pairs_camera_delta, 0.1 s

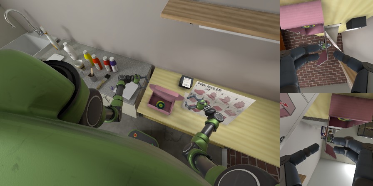R 395 61 825, -81 -27 52, -42 89 -19, 29, tips 0 -24 129, 12 23 130, -12 22 130. L 74 -78 899, 88 45 13, 43 -89 19, 30, tips 0 24 130, 12 -23 130, -12 -22 130. Base. Camera 916, 0 -46 -89

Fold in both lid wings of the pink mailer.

R: position x=-3 y=-2 z=+1 rotation rx=+0.0 ry=+0.1 rz=+0.2 grip=+1 thumb thumb_x=+0 thumb_y=+0 thumb_z=+0 index index_x=+0 index_y=+0 index_z=+0 middle middle_x=+0 middle_y=+0 middle_z=+0 | L: position x=+4 y=+0 z=+0 rotation rx=-0.1 ry=+0.0 rz=+0.0 grip=-1 thumb thumb_x=+0 thumb_y=+0 thumb_z=+0 index index_x=+0 index_y=+0 index_z=+0 middle middle_x=+0 middle_y=+0 middle_z=+0 | base forward=+0 left=+0 turn_left=+0.0
